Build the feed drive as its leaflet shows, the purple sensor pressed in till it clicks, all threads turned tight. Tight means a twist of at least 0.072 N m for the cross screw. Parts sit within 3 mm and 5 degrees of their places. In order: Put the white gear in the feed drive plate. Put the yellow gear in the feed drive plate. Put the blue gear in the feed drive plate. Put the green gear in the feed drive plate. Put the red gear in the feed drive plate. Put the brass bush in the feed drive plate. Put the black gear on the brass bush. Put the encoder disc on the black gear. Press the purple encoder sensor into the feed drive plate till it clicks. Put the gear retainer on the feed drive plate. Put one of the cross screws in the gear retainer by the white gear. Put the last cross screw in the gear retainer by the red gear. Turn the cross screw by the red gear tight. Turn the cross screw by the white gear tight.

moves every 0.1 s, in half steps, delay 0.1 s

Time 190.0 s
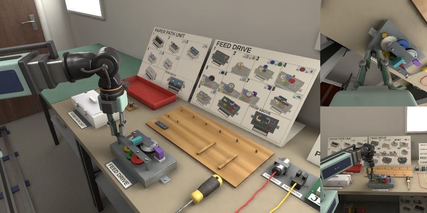C530 R457603394500600500599500490016e432548393

R500500500500362500500
R500500500500362500500
R500500500500360500500
R500500500500360500500
R500500500500360500500
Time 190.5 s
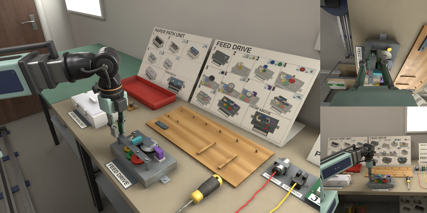C530 R457603394500600500561500579016e432548393

R500500500500360500500
R500500500500360500500
R500500500500360500500
R500500500500362500500
R500500500500362500500
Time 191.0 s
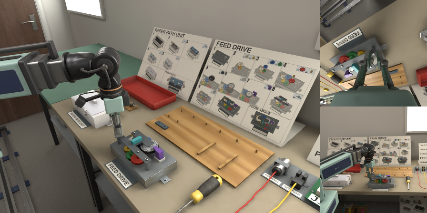C530 R457603394500600500464500593016e432548393

R500500500500360500500
R500500500500360500500
R500500500500360500500
R500500500500360500500
R500500500500360500500
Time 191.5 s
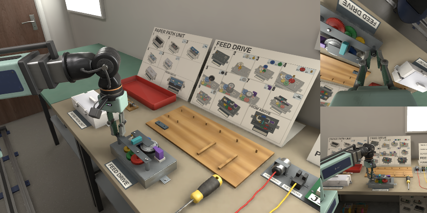C530 R457603394500600500402500519016e432548392

R500500500500360500500
R500500500500362500500
R500500500500362500500
R500500500501360498500
R500500500501368498484
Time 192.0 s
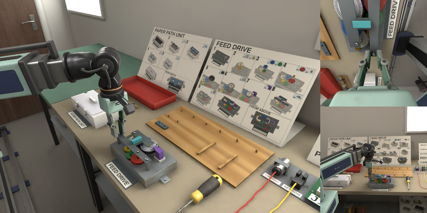C530 R457603394500600500432500427016e433548393

R500500500500406500500
R500502500500458500500
R500502500500528500500
R500500500500584500500
R500500500500620500500
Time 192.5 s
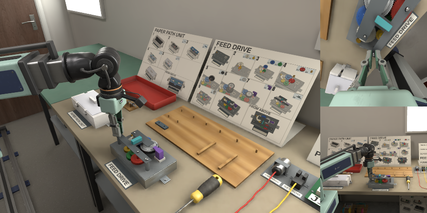C530 R457603394500600500465500406008e432548392

R500500500500636500500
R501500503500640500500
R501500503500640500500
R501500503500638500500
R502500501500638500500
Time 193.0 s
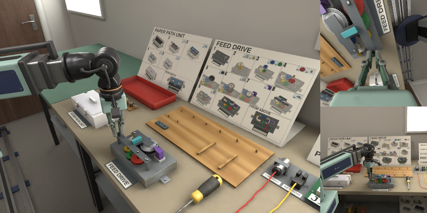C530 R457603394500600500403500477008e432548392

R502500501500640500500
R502500501500640500500
R503500502501640498500
R503500502501638498500
R503500502501640498500
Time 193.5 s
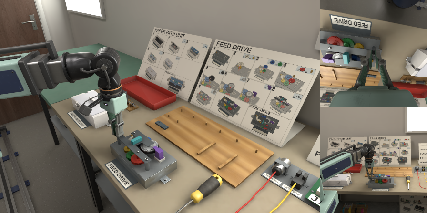C530 R457603394500600500429500571008e432548393

R503500502500640500500
R503500502500640500500
R504500501500638500500
R504500501501638498500
R504500501501640498500
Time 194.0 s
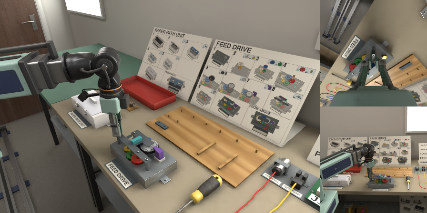C530 R457603394499600500522500597008e432548393

R503500499501640498500
R503500499500640500500
R503500499500640500500
R503500499500640500500
R503500499500640500500
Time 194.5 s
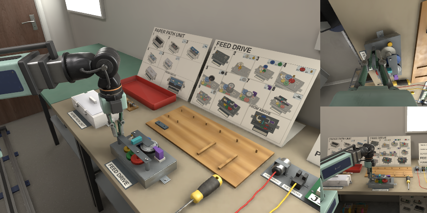C530 R457603395500600500595500532008e432548392

R503500499500640500500
R501500498500640500500
R501500498500640500500
R501500498500640500500
R501500498500632500500
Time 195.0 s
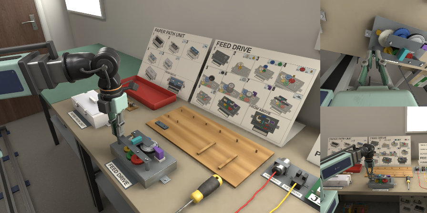C530 R457603395500600500577500437008e432548392

R501500498500594500500
R500500500500552500500
hold
hold
hold
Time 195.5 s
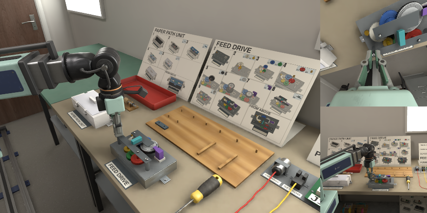C530 R457603394500600500535500406008e432548392

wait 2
R500500500500454500510
R500500500500408500508
R500500500500374500500
R500500500500364500500
R501500498500362500500
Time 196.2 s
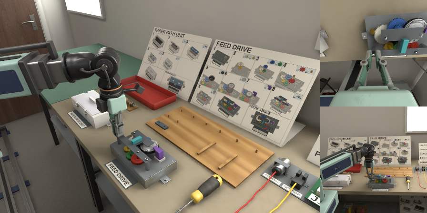C530 R457603395500600500569500428016e432548393

R500500500500360500500
R500500500500360500500
R500500500500360500500
R500500500500360500500
R500500500500360500500
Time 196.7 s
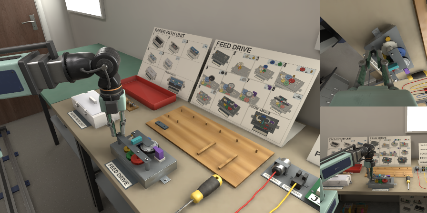C530 R457603394500600500598500520016e432548392

R500500500500360500500
R500500500500360500500
R500500500500360500500
R500500500500362500500
R500500500500362500500
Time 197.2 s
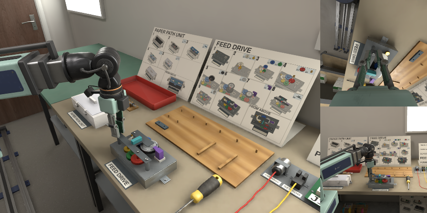C530 R457603394500600500534500594016e432548392

R500500500500360500500
R500500500500360500500
R500500500500360500500
R500500500500360500500
R500500500500360500500
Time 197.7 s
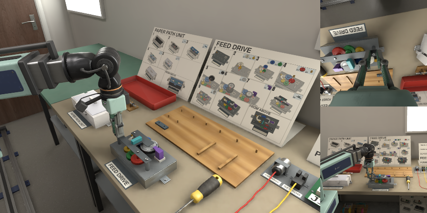C530 R457603394500600500438500578016e432548392

R500500500500360500500
R500500500500360500500
R500500500501360498500
R500500500501362498500
R500500500500362500500
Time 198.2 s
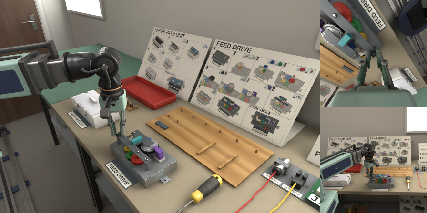C530 R457603394500600500401500488016e432548392

R500500500498360499500
R500502500498360499500
R500500500500368500484
R500500500500406500500
R502500501500458500500
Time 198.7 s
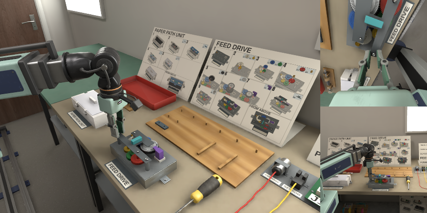C530 R457603394500600500457500410016e432548393

R500500500500528500500
R500500500500584500500
R500500500500620500500
R500500500500636500500
R502500501500638500500
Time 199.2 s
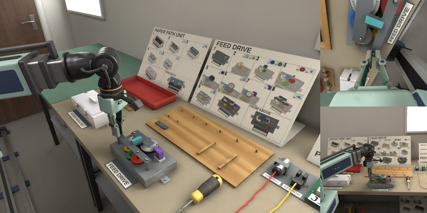C530 R457603394500600500442500419008e432548393

R502500501500640500500
R502500501501640498500
R502500501501640498500
R502500501501638498500
R502500501500638500500
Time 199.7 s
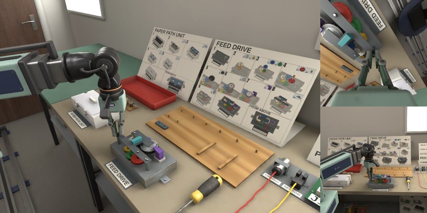C530 R457603394500600500400500507008e432548392

R503500502500640500500
R503500502500640500500
R503500502500640500500
R503500502501640498500
R503500502501640498500
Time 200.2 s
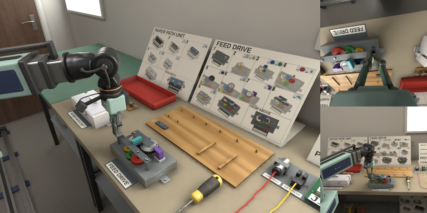C530 R457603394500600500453500588008e432548393

R504500501501640498500
R504500501500638500500
R504500501500638500500
R503500499500638500500
R503500499501640498500
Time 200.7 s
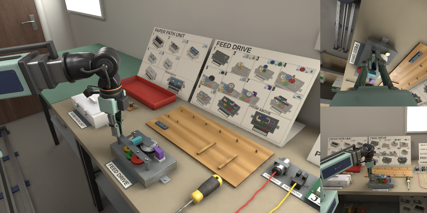C530 R457603394499600500550500586008e432548393

R503500499499640497500
R503500499498640499500
R503500499500640500500
R503500499500640500500
R501500498500640500500
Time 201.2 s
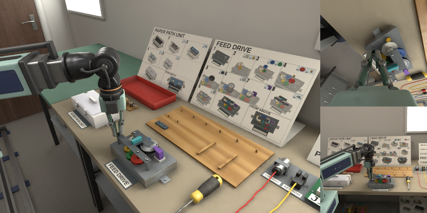C530 R457603395500600500600500503008e432548393

R501500498500640500500
R501500498500640500500
R501500498500632500500
R500500500500594500500
R500500500500552500500
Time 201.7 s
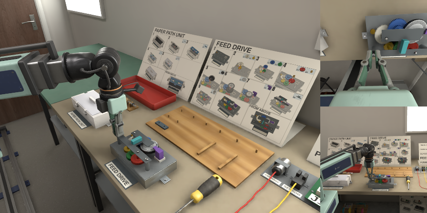C530 R457603394500600500556500417008e432548392

hold
hold
hold
hold
R500500500500454500510
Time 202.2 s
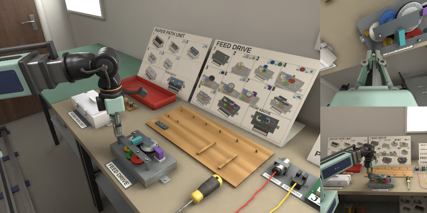C530 R457603394500600500535500406008e432548392

R500500500500408500508
R500500500500374500500
R500502500500364500500
R500500500500362500500
R500500500500360500500
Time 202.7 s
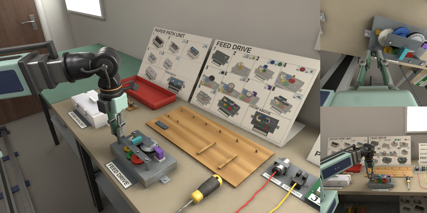C530 R457603394500600500587500451016e432548392

R502500501500360500500
R500500500500360500500
R500500500500360500500
R500500500500360500500
R500500500500360500500
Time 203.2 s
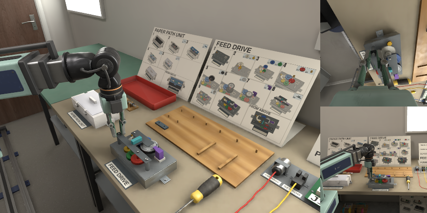C530 R457603394500600500587500549016e432548393

R500500500500360500500
R500500500500360500500
R500500500500362500500
R500500500500362500500
R500500500500360500500
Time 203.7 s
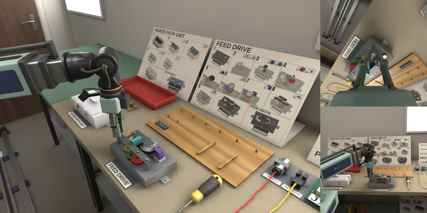C530 R457603394500600500504500600016e432548393

R500500500500360500500
R500500500500360500500
R500500500500360500500
R500500500500360500500
R500500500500360500500
